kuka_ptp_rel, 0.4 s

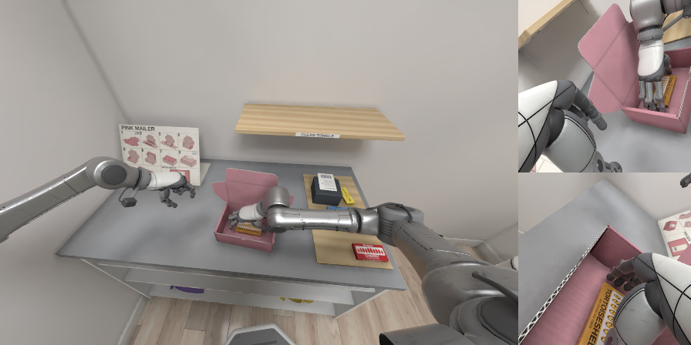R joints 43 39 -71 114 45 -51 11, 511 -8 19, 0 0 -100, 32 95 0, 104, tips 8 -19 128, 25 121 130, 7 121 130, -11 122 126. L joints 39 67 -41 105 -90 52 157, 556 213 191, 5 -7 -100, -53 84 -8, 30, tips 13 -19 134, 16 -83 135, 6 -47 80, -11 -43 71. Torso joints 777. Base. Head -7 42. Camera 138 -9 682, 73 -9 -68, -12 -99 0

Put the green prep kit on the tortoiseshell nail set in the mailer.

R: PTP_REL {A1 2.76, A2 1.89, A3 1.78, A4 4.72, A5 2.48, A6 -3.50, A7 2.43}
L: GRIP(29.8)
